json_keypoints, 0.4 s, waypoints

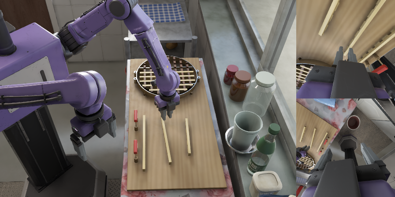R 538 -15 391, 0 0 -100, 0 -100 0, 94. L 440 404 66, 0 0 -100, -37 -93 0, 19. Base. Camera 971 -264 1074, -48 50 -73, 73 68 -1
{"right": {"points": [537.7, -15.1, 511.5, 538.0, 41.6, 391.3, 537.8, -72.4, 391.6]}, "left": {"points": [440.3, 403.2, 186.2, 433.2, 385.6, 66.2, 447.5, 421.5, 66.3]}, "base": [0.0, 0.0, 0.000]}

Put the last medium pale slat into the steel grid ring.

{"right": {"points": [539.2, -18.2, 510.9, 539.4, 38.9, 390.9, 539.1, -75.1, 390.8]}, "left": {"points": [498.5, 334.1, 173.6, 486.2, 319.2, 53.6, 511.4, 348.6, 53.7]}, "base": [0.0, -0.2, 0.000]}
